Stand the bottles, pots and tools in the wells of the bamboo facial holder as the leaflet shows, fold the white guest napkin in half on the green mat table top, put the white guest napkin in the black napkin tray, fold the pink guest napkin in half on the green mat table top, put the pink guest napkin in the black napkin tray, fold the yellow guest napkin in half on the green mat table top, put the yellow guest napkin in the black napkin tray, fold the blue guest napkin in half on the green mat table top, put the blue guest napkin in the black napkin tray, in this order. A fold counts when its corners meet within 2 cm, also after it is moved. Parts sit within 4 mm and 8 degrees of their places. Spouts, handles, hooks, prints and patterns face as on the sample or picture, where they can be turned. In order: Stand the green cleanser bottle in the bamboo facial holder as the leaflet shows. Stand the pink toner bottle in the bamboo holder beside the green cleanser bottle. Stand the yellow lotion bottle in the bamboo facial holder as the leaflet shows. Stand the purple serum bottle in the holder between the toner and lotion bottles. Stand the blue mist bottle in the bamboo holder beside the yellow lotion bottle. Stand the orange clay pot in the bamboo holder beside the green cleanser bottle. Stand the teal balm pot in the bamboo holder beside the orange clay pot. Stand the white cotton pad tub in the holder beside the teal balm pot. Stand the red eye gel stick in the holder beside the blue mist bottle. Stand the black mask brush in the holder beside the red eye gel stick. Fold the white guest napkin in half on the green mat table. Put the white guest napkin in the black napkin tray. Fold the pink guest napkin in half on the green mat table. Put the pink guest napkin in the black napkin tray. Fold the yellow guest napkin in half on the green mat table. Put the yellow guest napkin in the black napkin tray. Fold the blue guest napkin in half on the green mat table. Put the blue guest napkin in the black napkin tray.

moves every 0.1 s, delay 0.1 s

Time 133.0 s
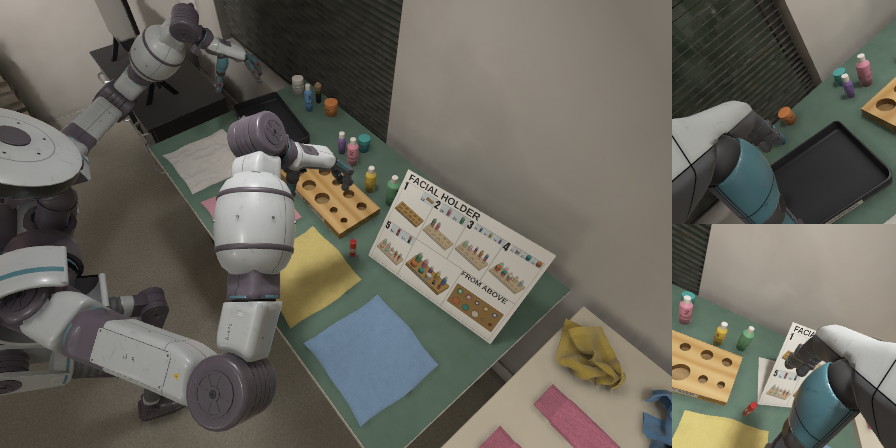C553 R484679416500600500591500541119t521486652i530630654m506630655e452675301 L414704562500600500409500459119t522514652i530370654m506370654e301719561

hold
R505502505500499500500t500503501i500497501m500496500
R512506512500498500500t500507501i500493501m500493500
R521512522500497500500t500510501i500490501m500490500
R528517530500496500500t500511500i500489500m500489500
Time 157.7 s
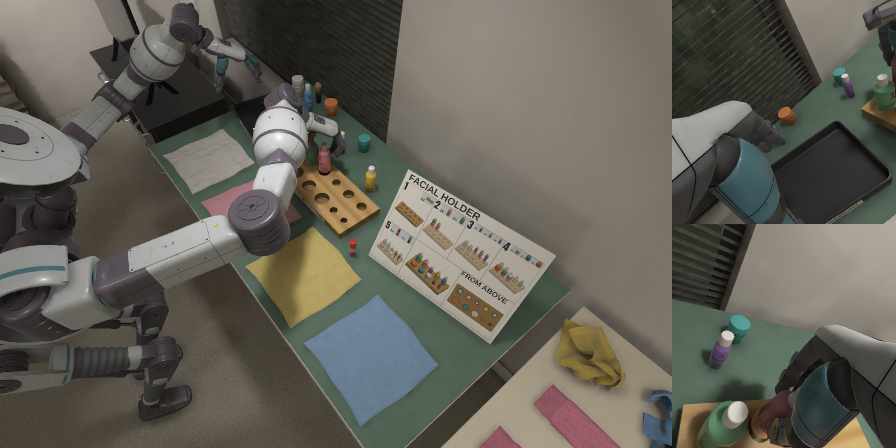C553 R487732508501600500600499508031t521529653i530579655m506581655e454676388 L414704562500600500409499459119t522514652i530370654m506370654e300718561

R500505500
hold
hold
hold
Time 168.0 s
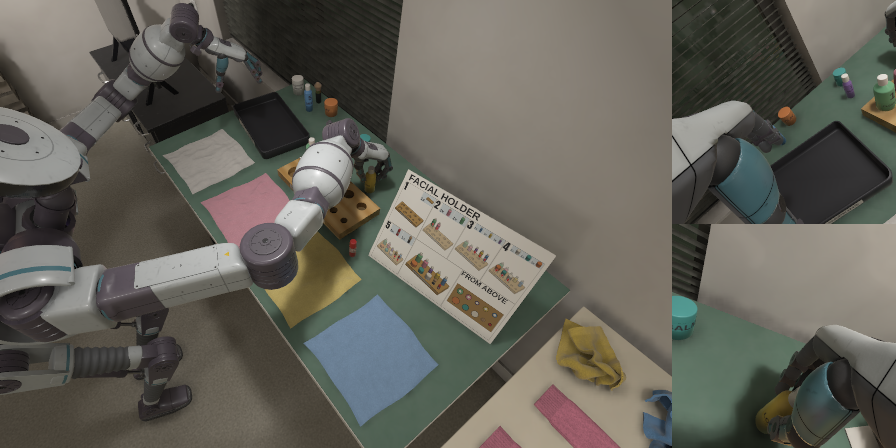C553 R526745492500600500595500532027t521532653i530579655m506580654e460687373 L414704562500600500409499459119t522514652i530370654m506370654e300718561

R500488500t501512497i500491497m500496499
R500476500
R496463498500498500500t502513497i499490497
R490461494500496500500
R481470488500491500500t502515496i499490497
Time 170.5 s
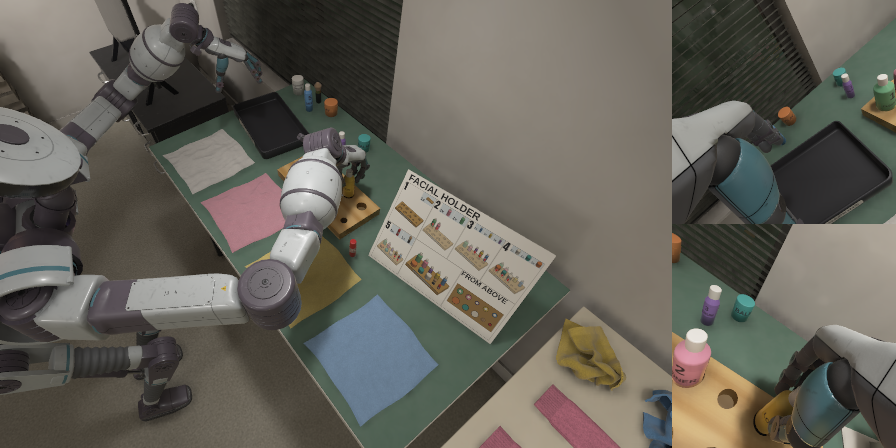C553 R507736480500600500577500564027t521532653i530578655m506580654e463685348 L414704562500600500409499459119t522514652i530370654m506370654e300718561

R500503500
R500504500
R500504500
R500504500
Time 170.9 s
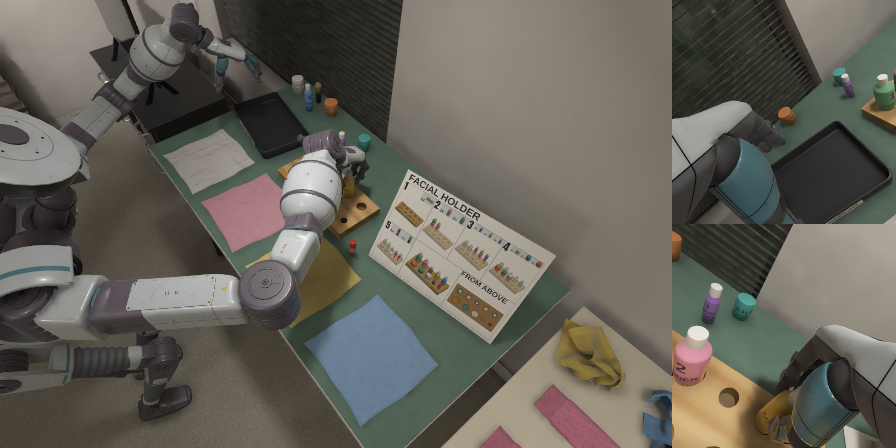C553 R507738480500600500577500564027t521532653i530578655m506580654e463686348 L414704562500600500409499459119t522514652i530370654m506370654e300718561

R500505500
R500505500
R500505500
R500505500
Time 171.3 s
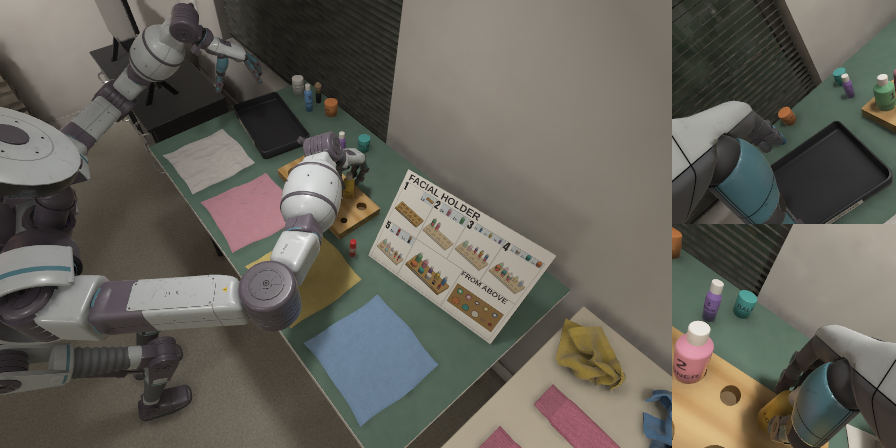C553 R507739480500600500577500564027t521532653i530578655m506580654e463687348 L414704562500600500409499459119t522514652i530370654m506370654e300718561

R500506500
R500505500
R500504500
R500503500
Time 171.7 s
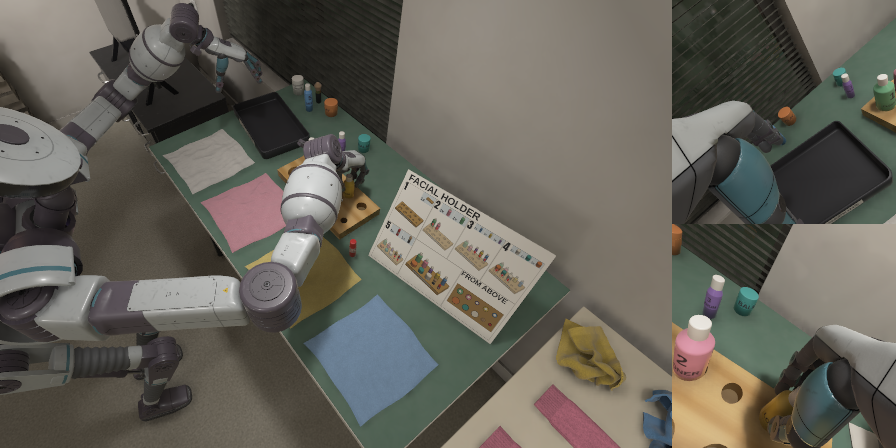C553 R507742480500600500577500564027t521532653i530578655m506580654e463688348 L414704562500600500409499459119t522514652i530370654m506370654e300718561

hold
R500503500
R500503500
R500500500
hold
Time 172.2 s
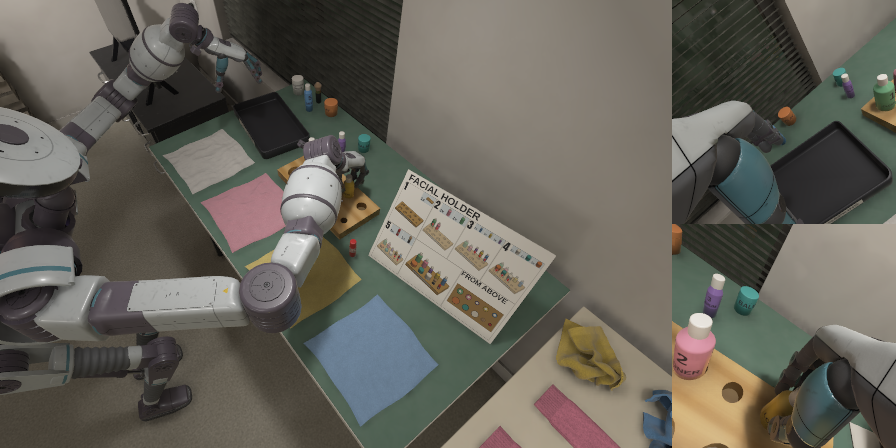C553 R507742480500600500577500564027t521532653i530578655m506579654e463688348 L414704562500600500409500459119t522514652i530370654m506370654e300718561

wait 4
Rt502513497i499490497m501497499
Rt501506499i500496499m500499500
Rt500499500i501500500m499500500
Ri500501500m500501500
R500501500
Rt500500499i499501500m500501500
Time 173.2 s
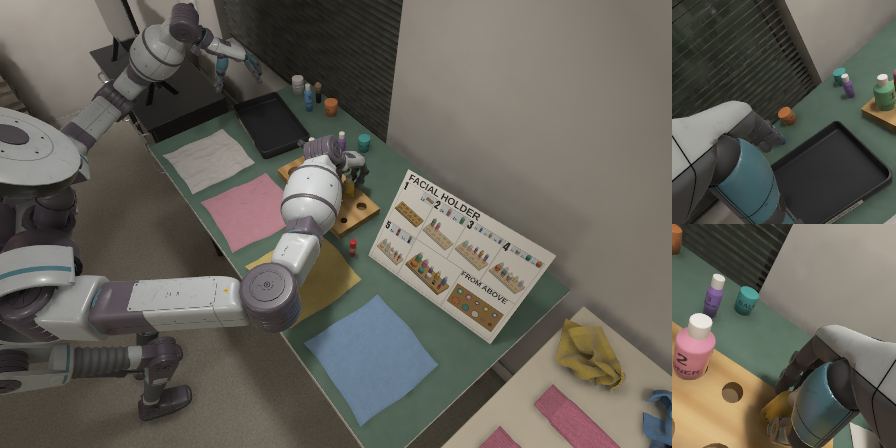C553 R507742480500600500577500564030t521530653i531580655m505580654e463688348 L414704562500600500409499459119t522514652i530370654m506370654e300718561

Rt500499500i500502500m500502500
Rt500495500i500507500m500507500
Rt500491500i500513499m500511500
Rt500489500i500514499m500512500
Rt500492500i500510500m500509500
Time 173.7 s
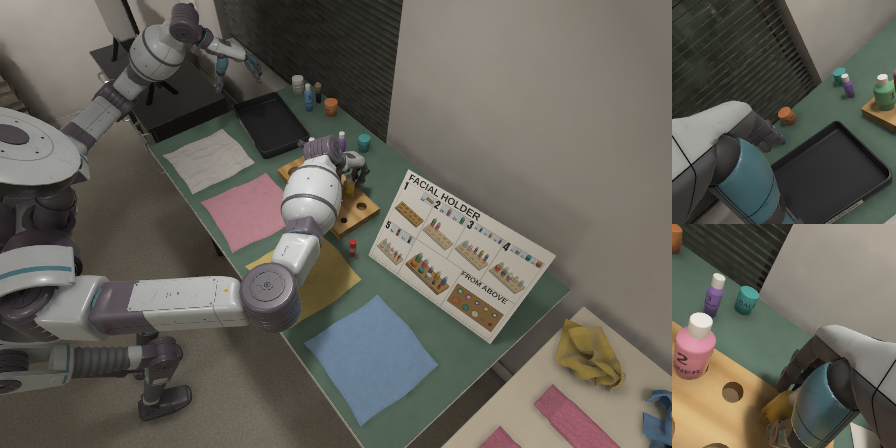C553 R507742480500600500577500564045t521524653i530589654m506589654e463688348 L414704562500600500409499459119t522514652i530370654m506370654e300718561

Rt500497500
Rt500501500
hold
hold
hold
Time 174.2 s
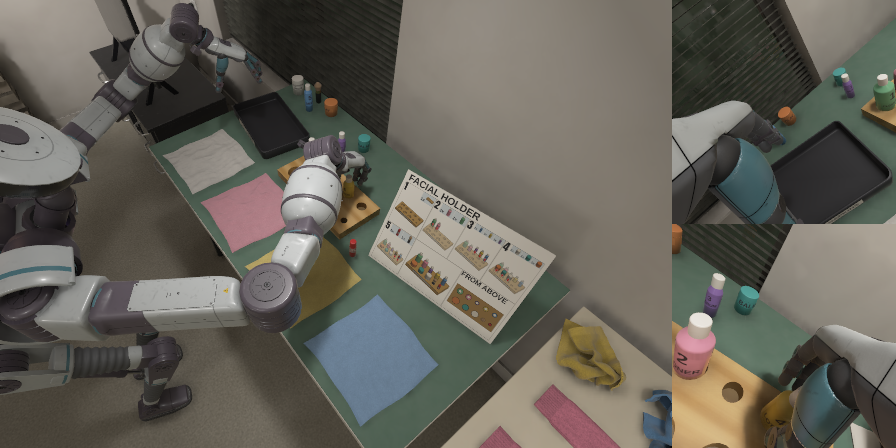C553 R507742480500600500577500564056t521520653i530596655m506596654e463688348 L414704562500600500409499459119t522514652i530370654m506370654e300718561

R500489500
R500476500
R500461500
R500454502
R499455513
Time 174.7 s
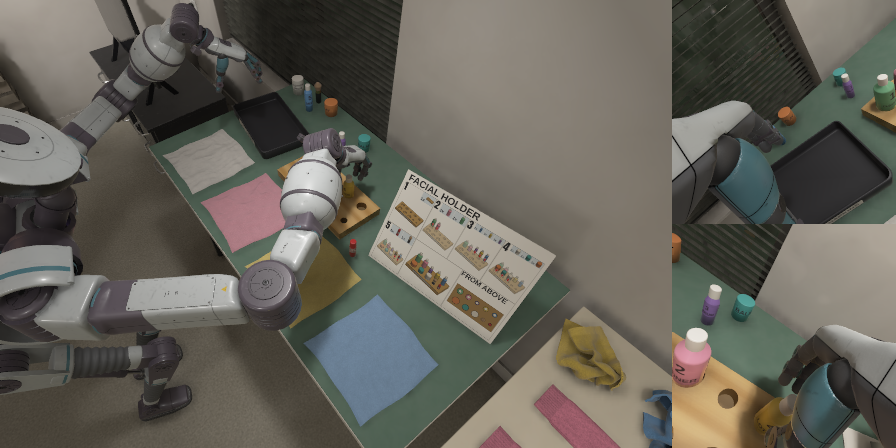C553 R507732480500600500577500564056t521520653i530596655m506596654e462682349 L414704562500600500409499459119t522514652i530370654m506370654e300718561

R498463526
R496481540499499500500
R496494548499498500500
R496503551500498500500
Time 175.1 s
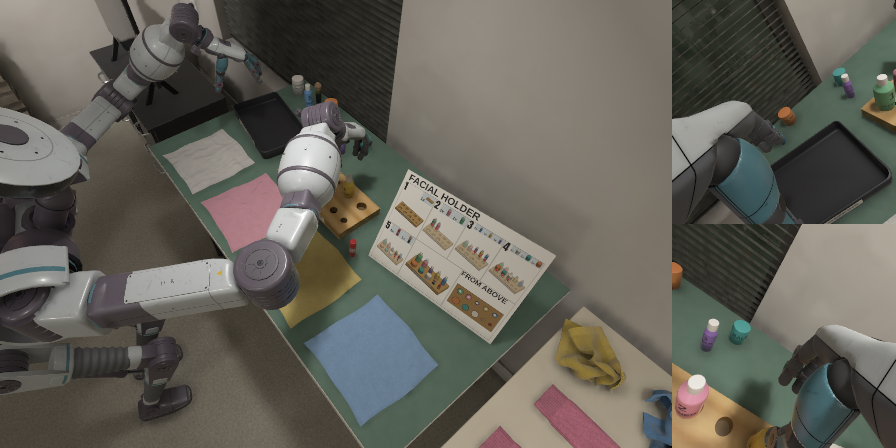C553 R506719489500600500577500564056t521520653i530596655m506596654e461677359 L414704562499600500409499459119t522514652i530370654m506370654e301718561

R497503551500498499500
R496503551501498499500
R495502552501498499500
R496503552501498499500
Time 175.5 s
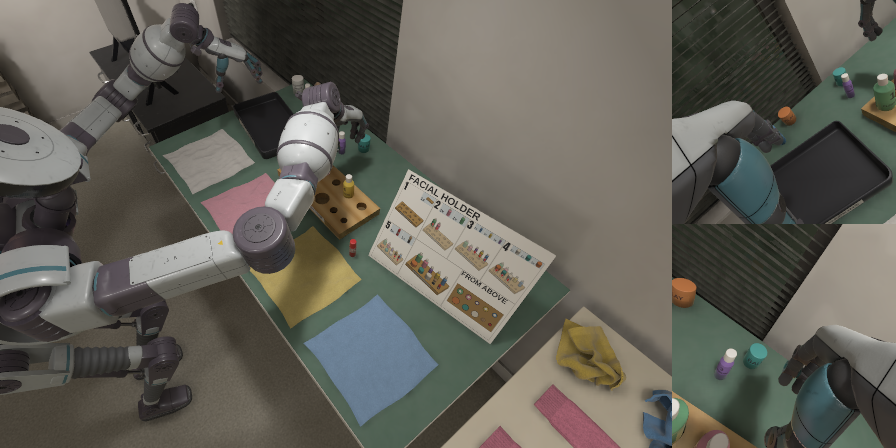C553 R505720510499600499575501567056t521520653i530596655m506596654e457678380 L414704562499600500409499459119t522514652i530370654m506370654e301718561

R496503552
R496507550500498499500
R496512547
R497523534
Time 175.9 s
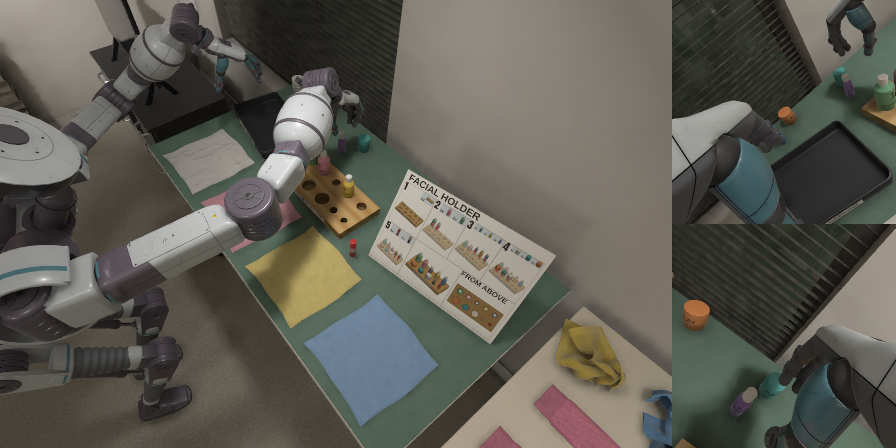C553 R503722530498600499573502569056t521520653i530596655m506596654e448679403 L414704562499600500409499459119t522514652i530370654m506370654e301718561

R499532519
R502532506
R501524501
R500513500
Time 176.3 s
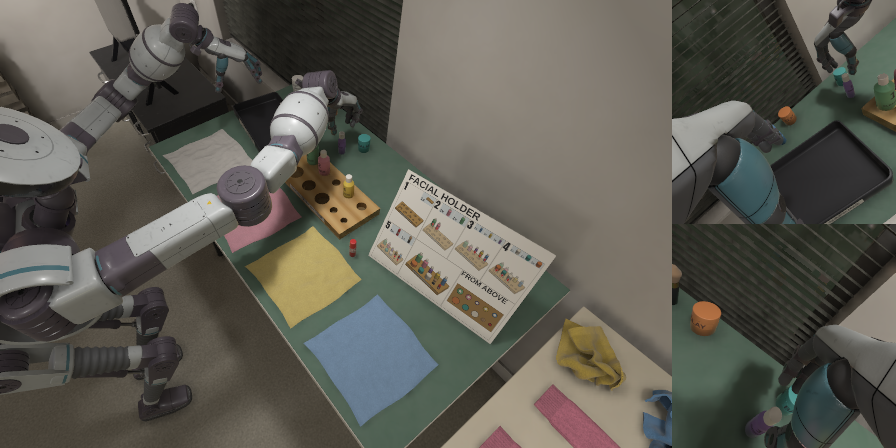C553 R502733540499600499572501569056t521520653i530596655m506596654e442686414 L414704562499600500409499459119t522514652i530370654m506370654e301718561

hold
R499500500
hold
hold
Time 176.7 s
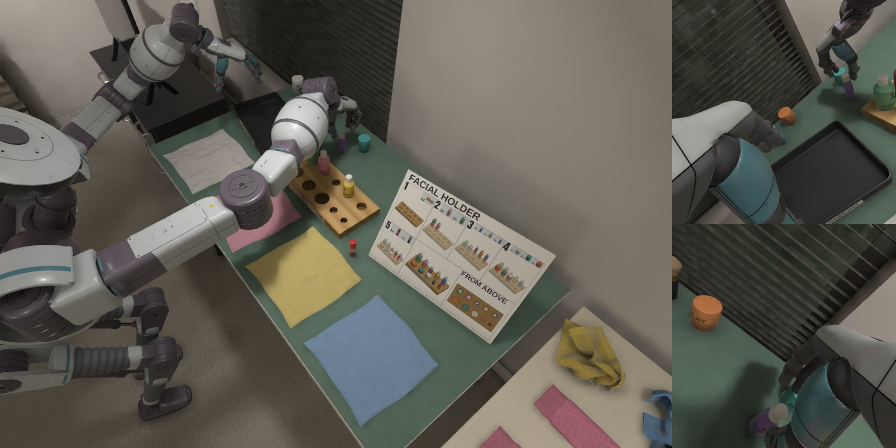C553 R502735540500600500572501569056t521520653i530596655m506596654e442686414 L414704562500600500409499459119t522514652i530370654m506370654e300718561

hold
hold
R500509500
R499519500
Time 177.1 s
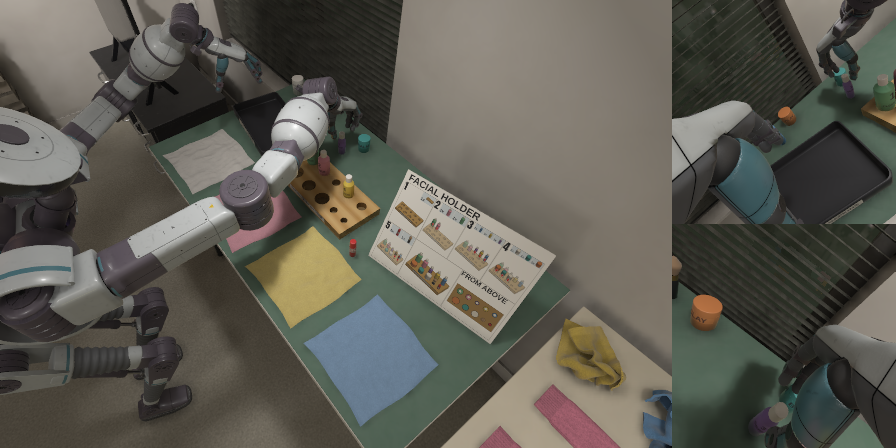C553 R502736540500600500572501569056t521520653i530596655m506596654e443686414 L414704562500600500409499459119t522514652i530370654m506370654e300718561

R499525499
R499524499
R500520499
R499515500
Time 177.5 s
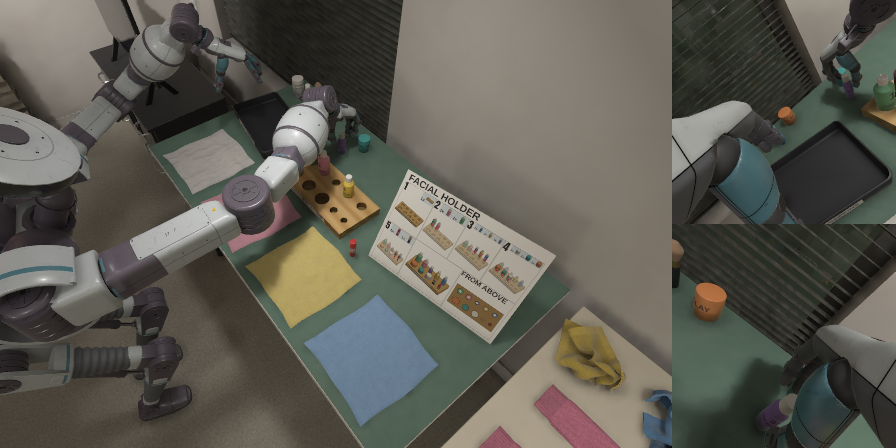C553 R502744540500600500572501569056t521520653i530596655m506596654e443690413 L414704562500600500409499459119t522514652i530370654m506370654e300718561

R500508500
hold
hold
R500500500
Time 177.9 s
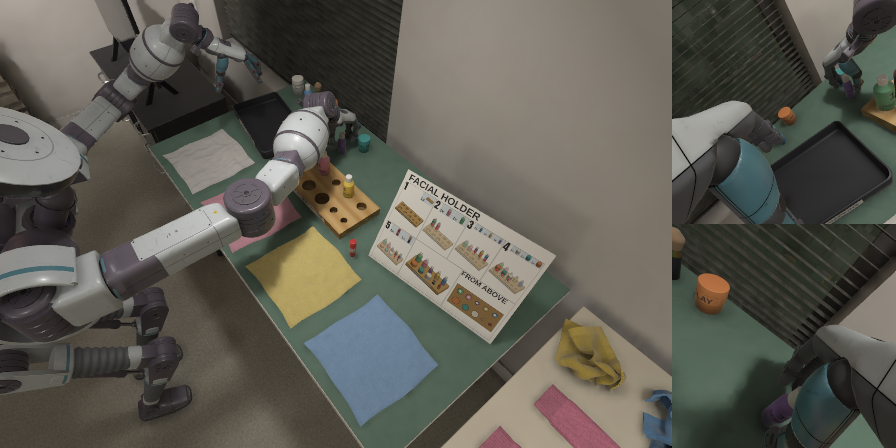C553 R502748540500600500572501569056t521520653i530596655m506596654e443693413 L414704562500600500409499459119t522514652i530370654m506370654e300718561

Rt500502500i500498500m500499500
Rt500505500i500495500m500496500
Ri500495500
Rt500504500i500495500m500496500
Rt500503500i500495500m500496500
Rt500503500i500495500m500496500
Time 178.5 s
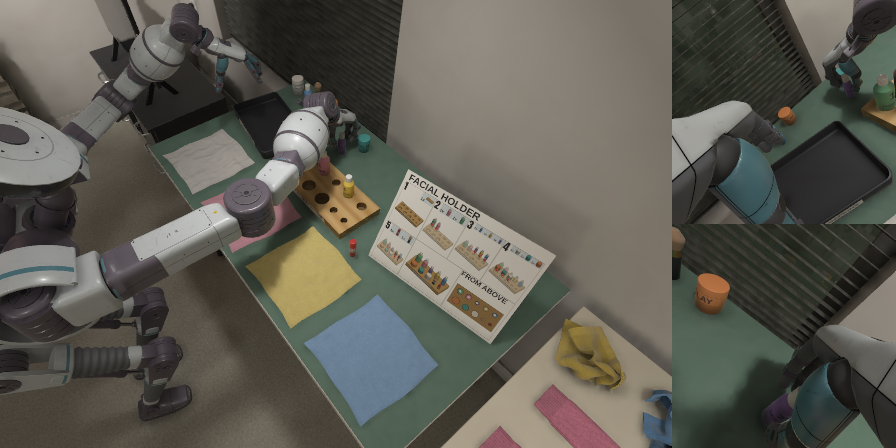C553 R502748540500600500572501569045t521525653i530590655m506591654e443693413 L414704562500600500409499459119t522514652i530370654m506370654e300718561

Rt500503500i500495500m500496500
Rt500503500i500495500m500496500
Rt500503500i500495500m500496500
Rt500503500i500495500m500496500
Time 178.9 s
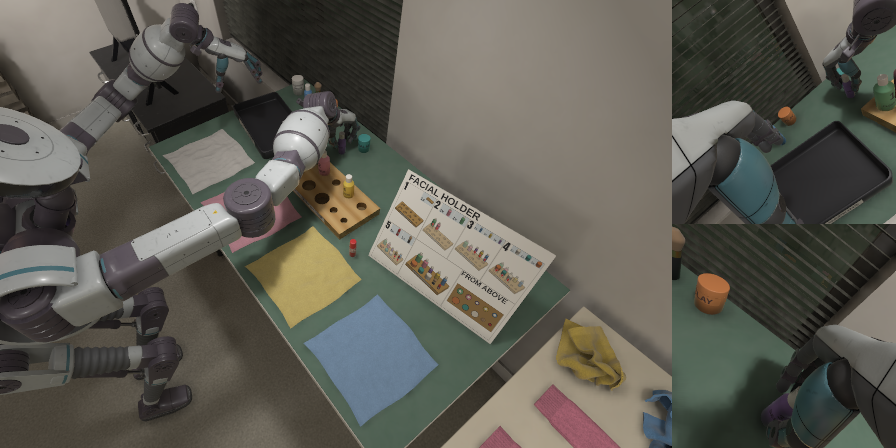C553 R502748540500600500572501569036t521528653i530583655m506586654e443693413 L414704562500600500409499459119t522514652i530370654m506370654e300718561

Rt500504500i500495500m500496500
Rt500504500i500495500m500496500
Rt500504500i500494500m500496500
Rt500504500i500494500m500496500
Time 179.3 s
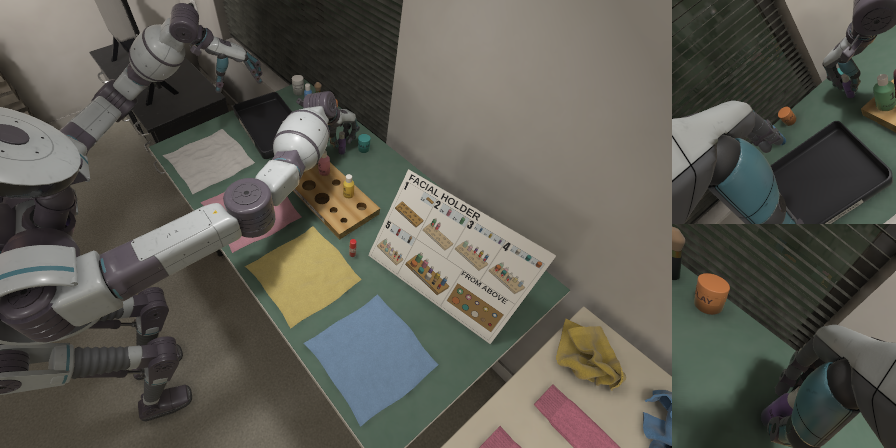C553 R502748540500600500572501569026t521533653i530577655m506581654e443693413 L414704562500600500409499459119t522514652i530370654m506370654e300718561

Rt500504500i500494500m500496500
Rt500499500i500499499m500496500
Ri500500499m500496500
Rm500496500
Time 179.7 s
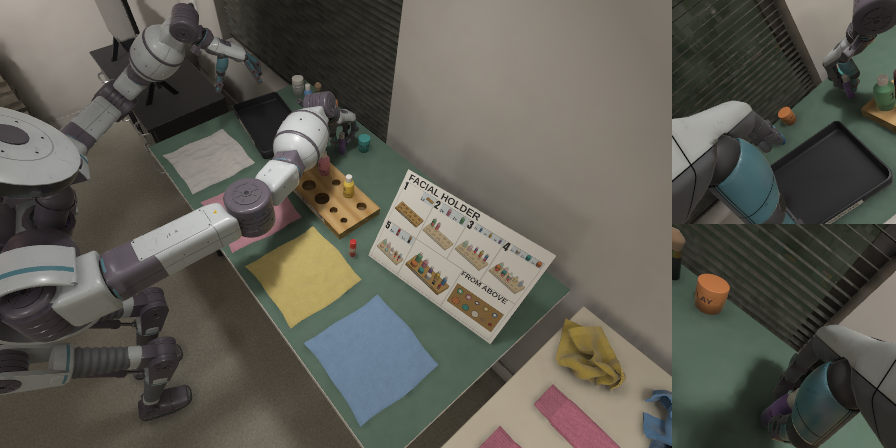C553 R502748540500600500572501569023t521532653i530575655m506576654e443693413 L414704562500600500409499459119t522514652i530370654m506370654e300718561

Rm500496500
Rt500502500m500501500
Rt500508498i500497499m500500499
Rt501512498i499494499m500499499
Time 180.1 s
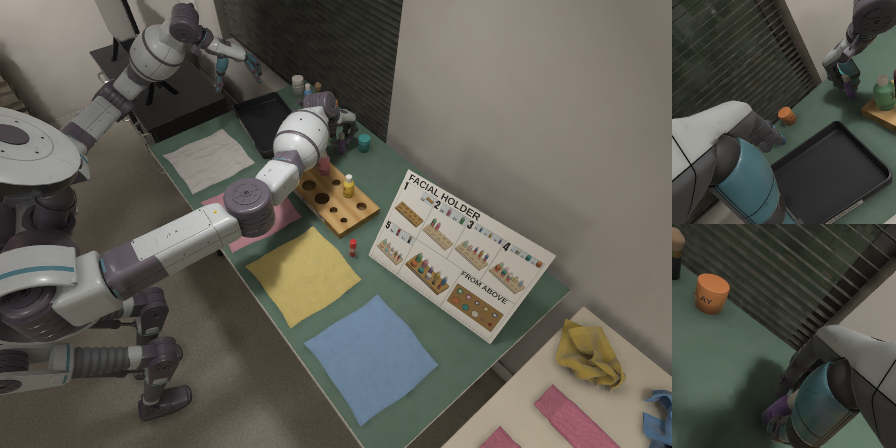C553 R502748540500600500572501569023t521532653i530575654m506575654e443693413 L414704562500600500409499459119t522514652i530370654m506370654e300718561

Ri499494498m500497499
Rm500496498
Rt501509498i500493498m500495498
hold
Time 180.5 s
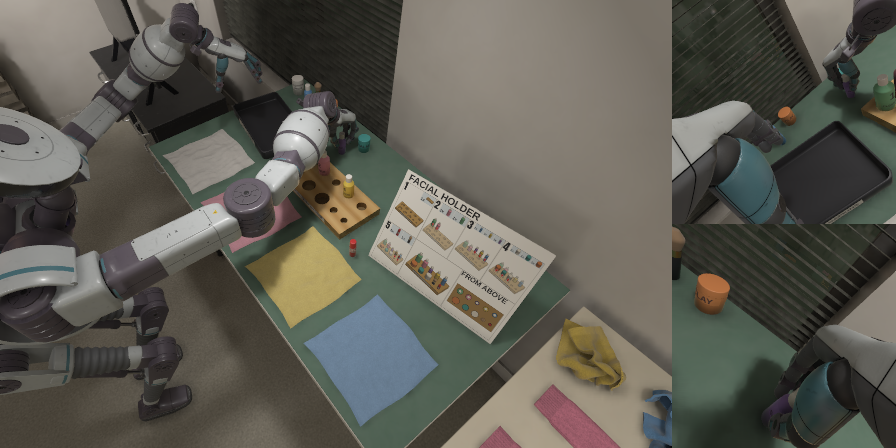C553 R502748540500600500572501569020t521535653i529574654m505575654e443693413 L414704562500600500409499459119t522514652i530370654m506370654e300718561

Rt500510498m501496499
R500498500
R500488500t500511498
R500476499t501511497m500495498
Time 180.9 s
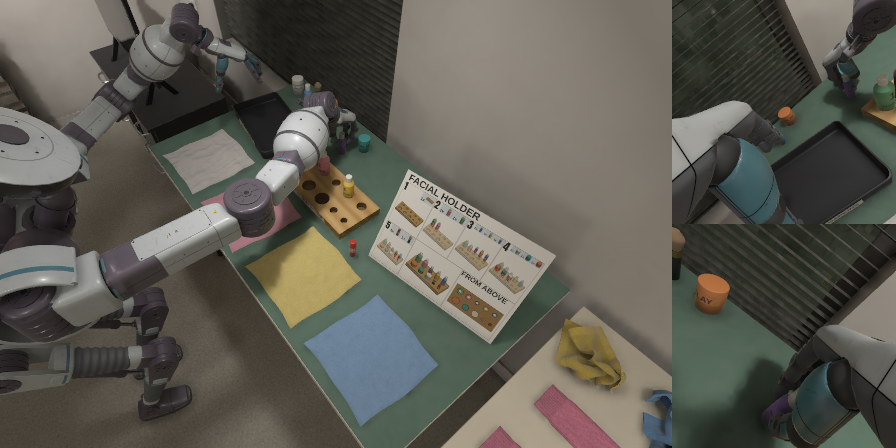C553 R502747540500600500572501569019t521535653i530574654m506575654e443692413 L414704562500600500409499459119t522514652i530370654m506370654e300718561

R502464494t501512497i500493497
R505460486
R512470471t501513497i499492497
R517486458500501500500
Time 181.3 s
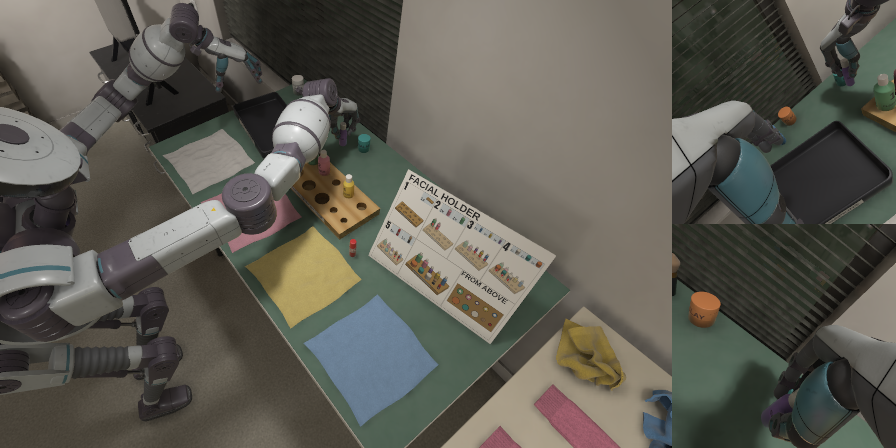C553 R503732534500600500572500569019t521535653i530574654m506575654e447684407 L414704562500600500409500459119t522514652i530370654m506370654e300718561

R520497450
R518499449500501501500m501494498
R510499449500501501500
R500499449500502501500
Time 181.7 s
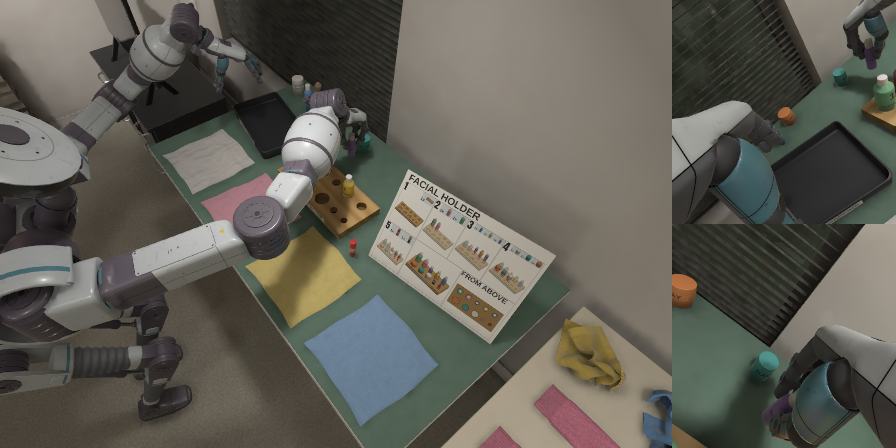C553 R510731516500600500573500568019t521535653i530574654m506575654e454684390 L414704562500600500409500459119t522514652i530370654m506370654e300718561

R484500453
R472502459499501501500
R466504467499501501500
R468508475
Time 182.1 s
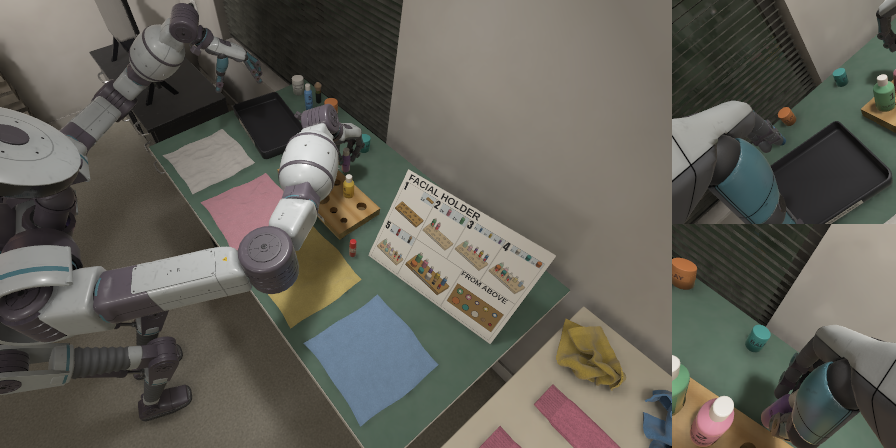C553 R503731498501600501575499566019t521535653i530574654m506575654e461683368 L414704562500600500409500459119t522514652i530370654m506370654e300718561

R479514486
R491518495
R499514499
hold
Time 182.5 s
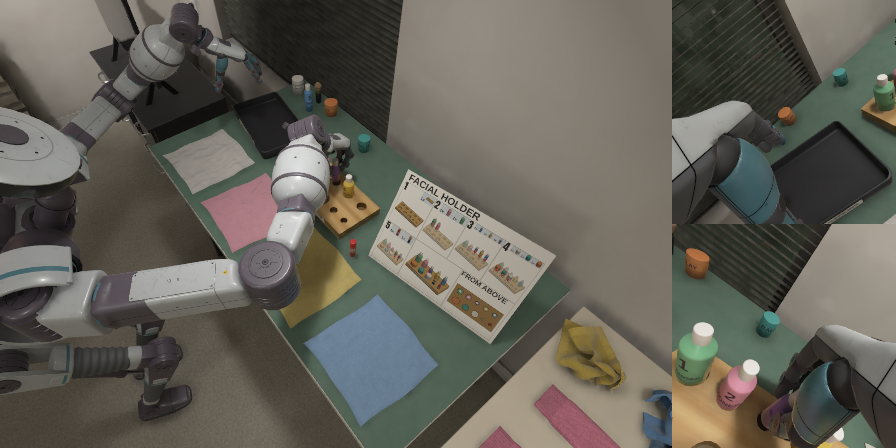C553 R496737493500600500575500566019t521535653i530574654m506575654e462685359 L414704562500600500409499459119t522514652i530370654m506370654e300718561

hold
hold
hold
R500501501
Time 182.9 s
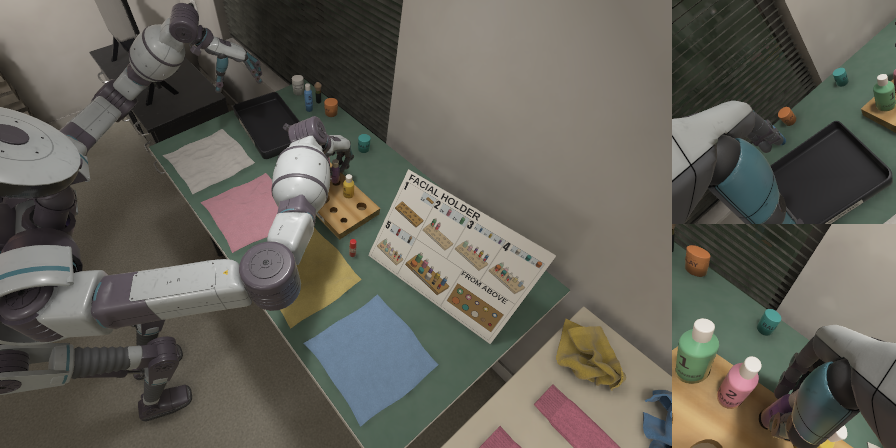C553 R496737493500600500575500566019t521535653i530574654m506575654e462685359 L414704562500600500409500459119t522514652i530370654m506370654e300718561

R501502501
R502503501
R502504500
R501504500
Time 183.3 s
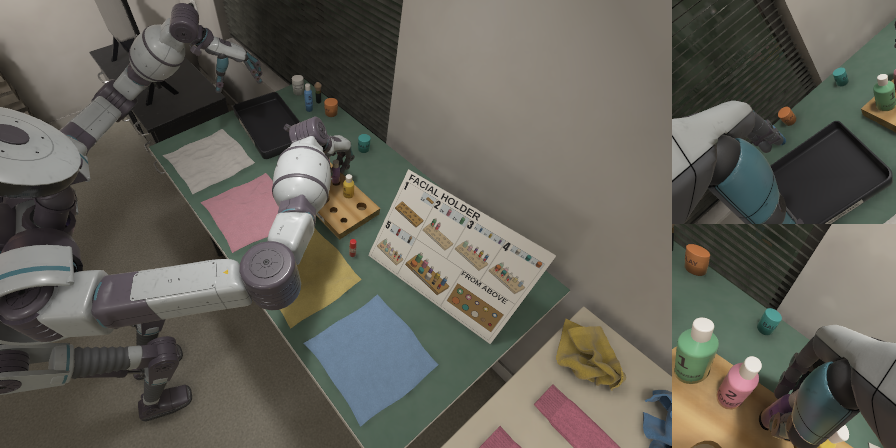C553 R496738494500600500575500566019t521535653i530574654m506575654e462686360 L414704562500600500409499459119t522514652i530370654m506370654e300718561

R500503500
R500502500
R500502500
R500502500
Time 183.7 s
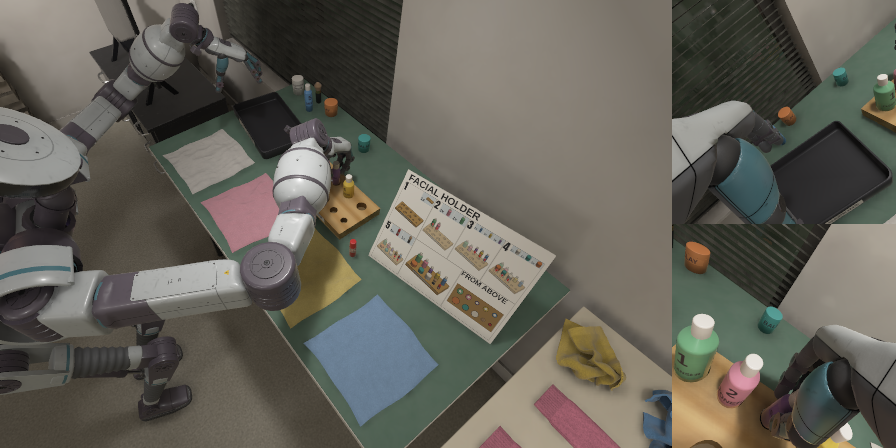C553 R496740493500600500575500566019t521535653i530574654m506575654e462686360 L414704562500600500409499459119t522514652i530370654m506370654e300718561

R500503500
R500504500
R500504500
R500504500
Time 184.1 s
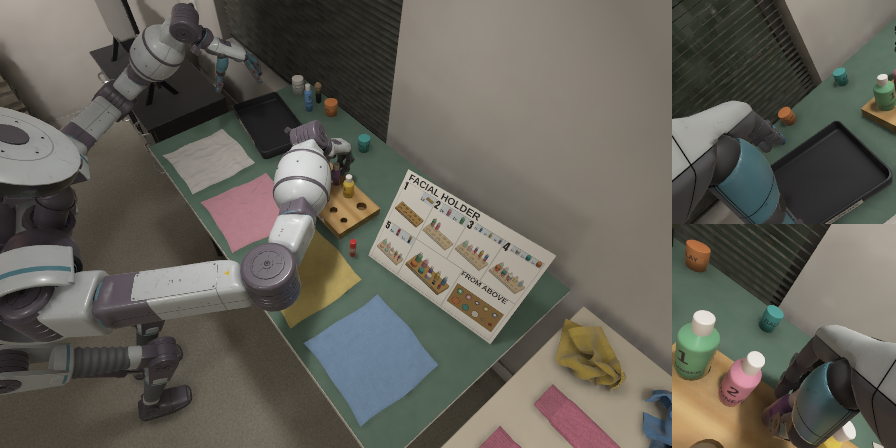C553 R496741493500600500575500566019t521535653i530574654m506575654e462687360 L414704562500600500409499459119t522514652i530370654m506370654e300718561

R500505500
R500506500
R500506500
R500506500
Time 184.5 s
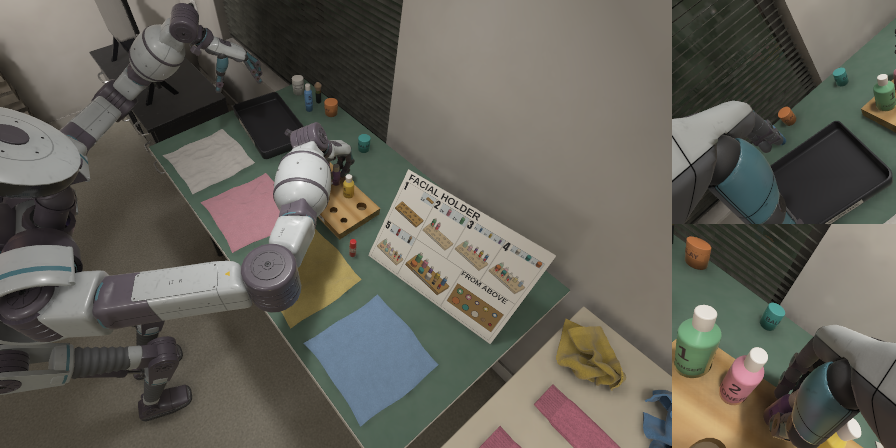C553 R496743494500600500575500566019t521535653i530574654m506575654e462688360 L414704562500600500409499459119t522514652i530370654m506370654e300718561

R500505500
R500505500
R500504500
R500503500
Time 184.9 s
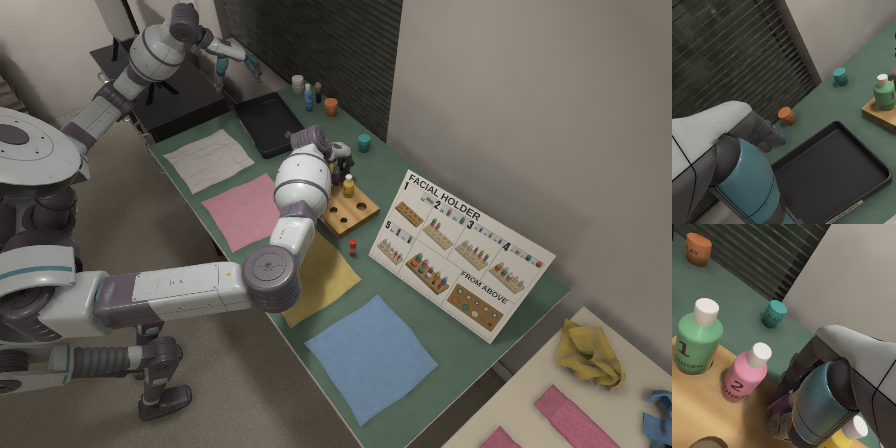C553 R496745494500600500575500566019t521535653i530574654m506575654e462689360 L414704562500600500409499459119t522514652i530370654m506370654e300718561

R500502500
R500503499
hold
hold
R500500500
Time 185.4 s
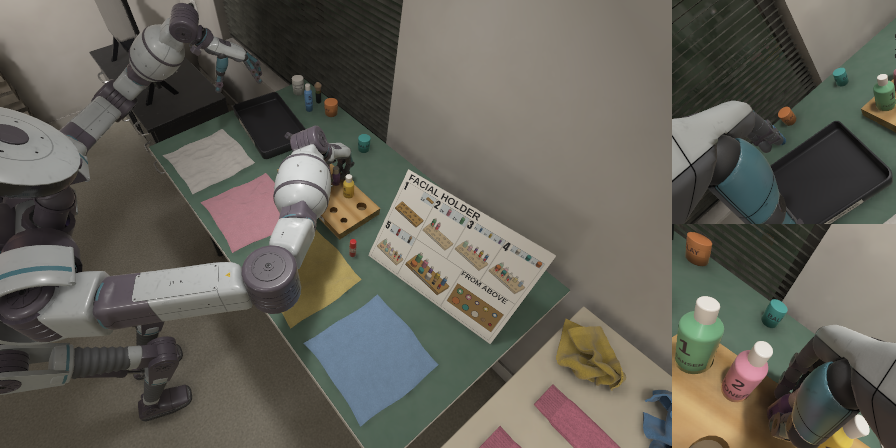C553 R496745493500600500575500566019t521535653i530574654m506575654e462689360 L414704562500600500409500459119t522514652i530370654m506370654e300718561

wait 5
Rt500507498i500496499m500497498
Rt500501500i500499500m500499500
Rt500499500i500501500m500501500
hold
Rt500499500i500501500m500501500
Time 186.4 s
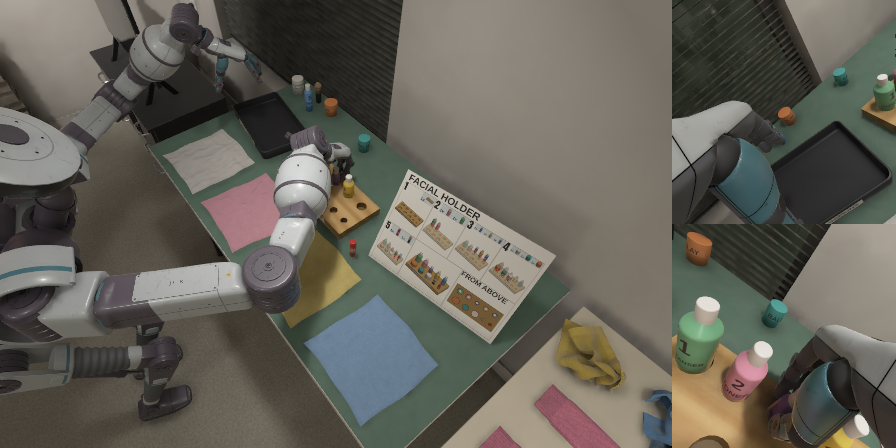C553 R496745493500600500575500566021t521534653i530575654m506576655e462689360 L414704562500600500409499459119t522514652i530370654m506370654e300718561

Ri500501500m500501500
Rt500496500i500505500m500505500
Rt500492500i500512500m500512500
Rt500490500i500515500m500514500
Rt500492500i500512500m500511500
Rt500496500
